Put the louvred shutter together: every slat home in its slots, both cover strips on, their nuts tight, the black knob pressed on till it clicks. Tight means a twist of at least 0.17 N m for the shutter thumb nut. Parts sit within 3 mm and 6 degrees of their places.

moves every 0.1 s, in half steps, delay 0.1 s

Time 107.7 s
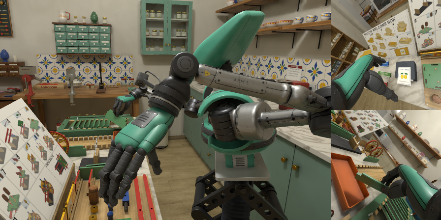C515 R428592578457588479440454434003t515538624i524555626m506556625r490542556l478542551e538584590 L480557347500600500573500569096t515512623i521394624m504394625r487393622l472396602e582528365

R488502577486536512500
R489502575486536512500
R489502575487536511500
R489502575485536509500
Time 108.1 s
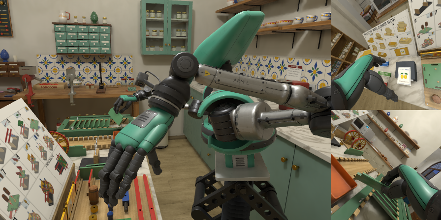C515 R426592591446582481432445452002t515538624i524555626m506556625r490542556l478542551e544586592 L480557347500600500573500569096t515512623i521394624m504394625r487393622l472396602e582528365

R489508575485534509500
R489522568487532511500
R490538559489528510500
R493548538493518507500
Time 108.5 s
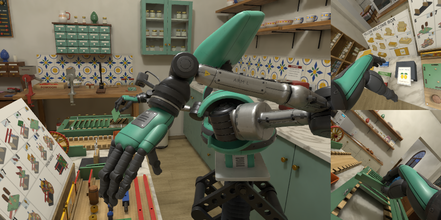C515 R423595608436576488427435478002t515538624i524555626m506556625r490542556l478542551e546589591 L480557347500600500573500569096t515512623i521394624m504394625r487393622l472396602e582528365

R496548518496510502500
R498532503
hold
R501498498502500501500
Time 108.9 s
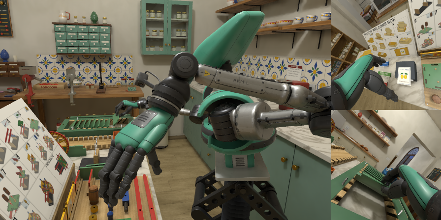C515 R422603612434575490427434484002t515538624i524555626m506556625r490542556l478542551e546593588 L480557347500600500573500569096t515512623i521394624m504394625r487393622l472396602e582528365

hold
hold
R499498502497502501500
R499498502496504500500
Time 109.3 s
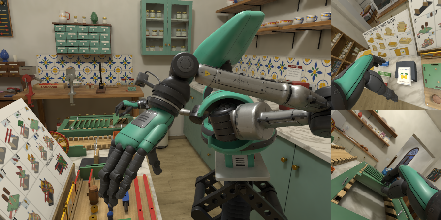C515 R423603612434575490427433484002t515538624i524555626m506556625r490542556l478542551e546593588 L480557347500600500573500569096t515512623i521394624m504394625r487393622l472396602e582528365

R500502500
R501508498500502500500
R499512497503502502500
R499512497
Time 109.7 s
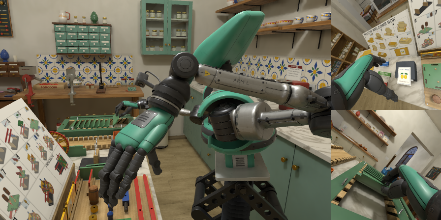C515 R422604612434574491427433487002t515538624i524555626m506556625r490542556l478542551e546593588 L480557347500600500573500569096t515512623i521394624m504394625r487393622l472396602e582528365

R498510496504502500500
R499506495504504500500
R499504490
R501502491502502501500
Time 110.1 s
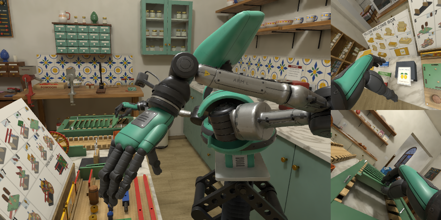C515 R422606611433574494427433486003t515538624i524555626m506556625r490542556l478542551e547595587 L480557347500600500573500569096t515512623i521394624m504394625r487393622l472396602e582528365

R500504496497502501500
R500506500494500499500
R499506502492500498500
R497506501492500498500
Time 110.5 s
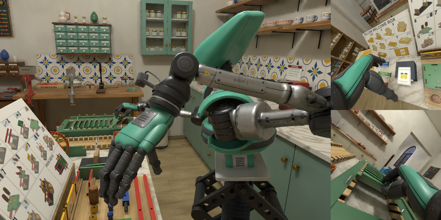C515 R422607611433574493427433488002t515538624i524555626m506556625r490542556l478542551e548595587 L480557347500600500573500569096t515512623i521394624m504394625r487393622l472396602e582528365

R495506501494498499500
R489510503496496500500
R485514502496496502500
R480520502496496502500
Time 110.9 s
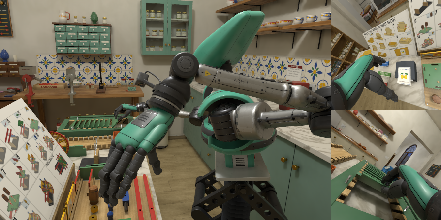C515 R421608611434574489427433490003t515538624i524555626m506556625r490542556l478542551e545595586 L480557347500600500573500569096t515512623i521394624m504394625r487393622l472396602e582528365

R481522500498498503500
R479522499498500503500
R483520497
R487514499501500503500
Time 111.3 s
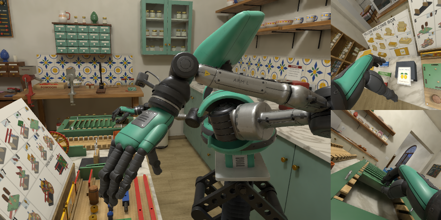C515 R417613610433573486428431490003t515538624i524555626m506556625r490542556l478542551e539596583 L480557347500600500573500569096t515512623i521394624m504394625r487393622l472396602e582528365

R493508500
hold
hold
hold
hold
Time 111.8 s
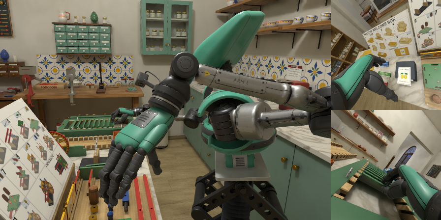C515 R415615610432572487429431490003t515538624i524555625m506556625r490542556l478542551e537597581 L480557347500600500573500569096t515512623i521394624m504394625r487393622l472396602e582528365

hold
R499500502
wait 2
R502500501t501510497i499495499m500496499
Rt500503499i500498500m500499500
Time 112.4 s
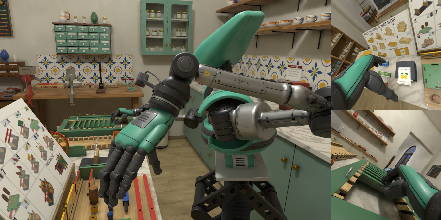C515 R415615610432572487429431490003t515538624i524555625m506556625r490542556l478542551e537597581 L480557347500600500573500569096t515512623i521394624m504394625r487393622l472396602e582528365

R502498501t500499500i500501500m500501500
R504494500t500498500
R517482503i500502499m500502499
R527468502t500501500i500499500m500499500e538494523
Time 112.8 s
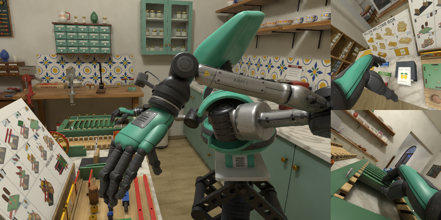C515 R416614610432572487429431490006t515536625i524556626m506557625r490542556l478542551e538597581 L480557347500600500573500569096t515512623i521394624m504394625r487393622l472396602e582528365

R529450487501494498500t500498500i500503500m500503500
R525444463505486496500t500497500i500504500r500500503l501498502
R518448432509476494500r500499504l500499502
R515460406511470493500r500497504l501498506
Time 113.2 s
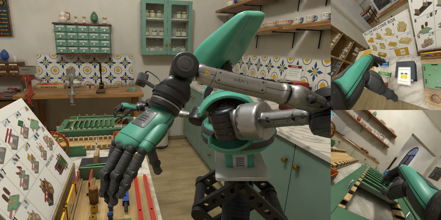C515 R421604606434573485428432484011t515534625i524559625m506560625r490542557l478541552e545595586 L480557347500600500573500569096t515512623i521394624m504394625r487393622l472396602e582528365

R513472393514464492500r500499505l500500504
R516480390514462492500l500499502
R517488391514462492500r500500504l500500502
R516494390515462491500m500501501r500500502e489490503
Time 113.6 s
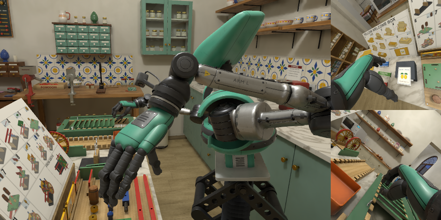C515 R424599585442578477432438461013t515533624i524561625m506560625r490541563l478540556e546593588 L480557347500600500573500569096t515512623i521394624m504394625r487393622l472396602e582528365

R516500390515462491500r500500502e481488500
R516500390515462491500r500500502l500500501e474492496
R515500387514462492500l500500501e469496490
R515500387514462492500
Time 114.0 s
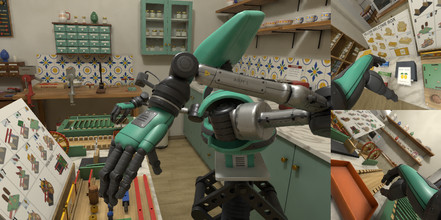C515 R428599563454585473441448438013t515533624i524561625m506561626r490540566l478540558e543591588 L480557347500600500573500569096t515512623i521394624m504394625r487393622l472396602e582528365

R514500389514464492500
R514502389515464491500l501499501
R516502390515464491500
R516500390515462491500
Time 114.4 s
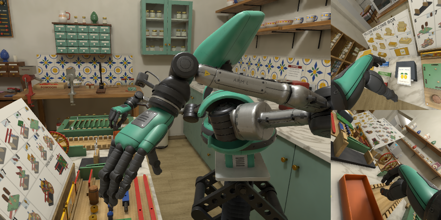C515 R431600540467590472456459420013t515533624i524561625m506561626r490540566l479539559e535590585 L480557347500600500573500569096t515512623i521394624m504394625r487393622l472396602e582528365

R514500389514462492500
R514500389514464492500
R515502387514464492500
R515502387515464491500
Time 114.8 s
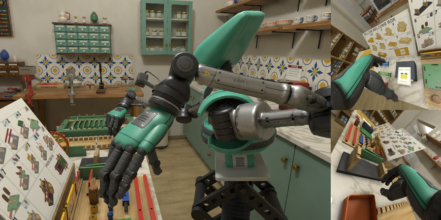C515 R434600518479594474476470408013t515533624i524561625m506561626r490540566l479539560e523589578 L480557347500600500573500569096t515512623i521394624m504394625r487393622l472396602e582528365

R515502387515464491500
R514500389515464491500e436472435
R514500389514464492500
R514500389514464492500
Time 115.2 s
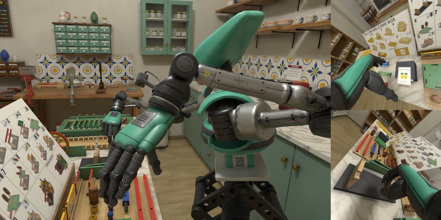C515 R438601495491598481499480402013t515533624i524561625m506561626r490540566l479539560e510585566 L480557347500600500573500569096t515512623i521394624m504394625r487393622l472396602e582528365

R516504390514464492500
R515506394514466492500
R512510416510474495500
R509514440507482497500
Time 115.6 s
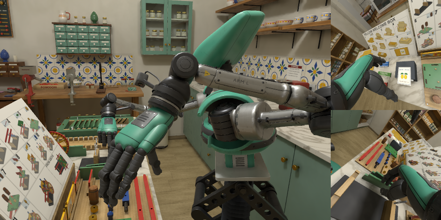C515 R441602476500599488520488403013t515533624i524561625m506561626r490540566l479539560e499579548 L480557347500600500573500569096t515512623i521394624m504394625r487393622l472396602e582528365

R504510470503490499500
hold
R499498502500500500500
hold
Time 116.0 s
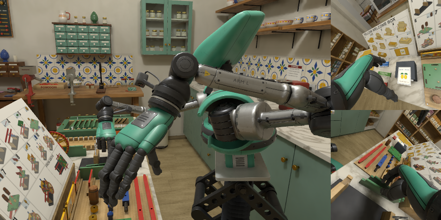C515 R442604468502600492528491405013t515533624i524561625m506561626r490540566l479539560e497576540 L480557347500600500573500569096t515512623i521394624m504394625r487393622l472396602e582528365

hold
R498514499
R498526499500502500500
R498530499
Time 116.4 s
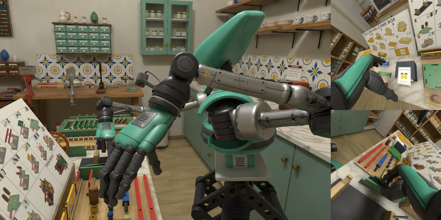C515 R442604468502600491528491404013t515533624i524561625m506561626r490540566l479539560e497577540 L480557347500600500573500569096t515512623i521394624m504394625r487393622l472396602e582528365

R498522499
R500520500
R500516500t500503500i500497500m500497500
R501510498t500505500i500495500m500494500
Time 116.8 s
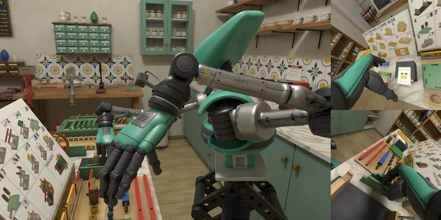C515 R441610468503600492527491404013t515533624i524561625m506561626r490540566l479539560e498579539 L480557347500600500573500569096t515512623i521394624m504394625r487393622l472396602e582528365

Rt500505500i500494500
R502500497t500505500i500494500m500494500
Rt500500499m500499500
R501500498t500506498i499498499m500497498r500500499l500500499
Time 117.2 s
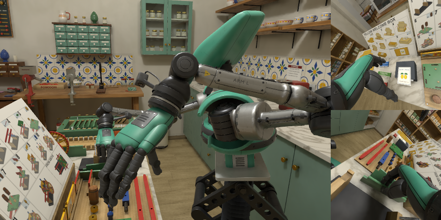C515 R441611468503600492527491404005t515536625i524556626m506556626r490540566l479539560e498579539 L480557347500600500573500569096t515512623i521394624m504394625r487393622l472396602e582528365

Rt501511496i498496498m500496497r500500497l500500498
Rt502515495i498495497m500494497l501500497
R500494500r500500497
R501476503r500500497l501501497
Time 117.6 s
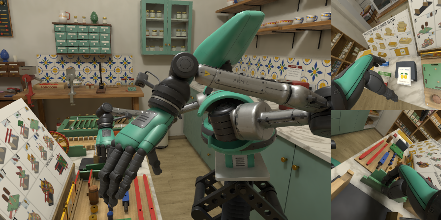C515 R442611467503600492527491404003t515538624i523555625m506555625r490540564l479539557e498580539 L480557347500600500573500569096t515512623i521394624m504394625r487393622l472396602e582528365

R500454504i499494498r500500497
R498438508r500500497l500500498
R498434508r500500497l500500498e489466507
R498432511
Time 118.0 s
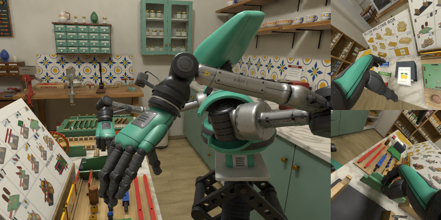C515 R441602468503600491527491404003t515538624i524555625m506555626r490540560l479539555e497577539 L480557347500600500573500569096t515512623i521394624m504394625r487393622l472396602e582528365

R499432513500502500500r500501497l500501498
R499422521499504502500
R498414529496508502500
R499412548495514504500r499501499l500501499
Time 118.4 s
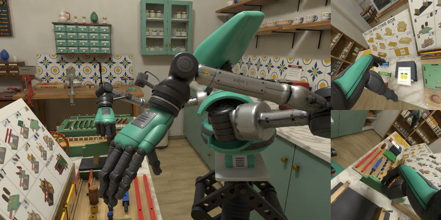C515 R441587472501600491526491404003t515538624i524555625m506555626r490541558l479540552e495570541 L480557347500600500573500569096t515512623i521394624m504394625r487393622l472396602e582528365

R497422566492522505500
R496454587490528508500
R497490601488532509500t501512496r500501499l500501499e542534596
R496512610488536509500e556544600
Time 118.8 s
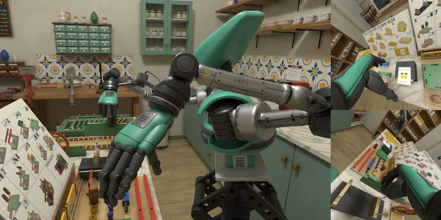C515 R440575486495599486510486402003t515538624i524555625m506555626r490542557l478541552e497568552 L480557347500600500573500569096t515512623i521394624m504394625r487393622l472396602e582528365

R496516610487536511500e563542592
R496514610487536511500
R496516610488536509500
R494514609486536508500
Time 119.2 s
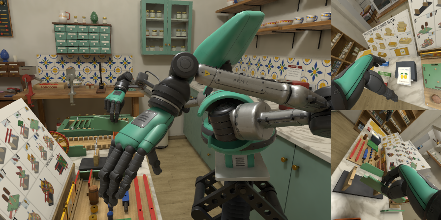C515 R438577508483596479487477404003t515538624i524555625m506555626r490542556l478542551e509577571 L480557347500600500573500569096t515512623i521394624m504394625r487393622l472396602e582528365

R495516607487536511500
R495516607487534511500
R495516607487534511500
R494514606488536509500
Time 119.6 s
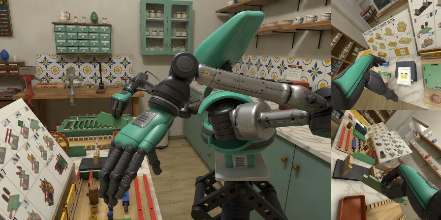C515 R437581529471593476466466412003t515538624i524555625m506555626r490542556l478542551e524583583 L480557347500600500573500569096t515512623i521394624m504394625r487393622l472396602e582528365

R494514606488536509500
R495514607487536511500
R494516609487536511500e570506527
R494516609487536511500
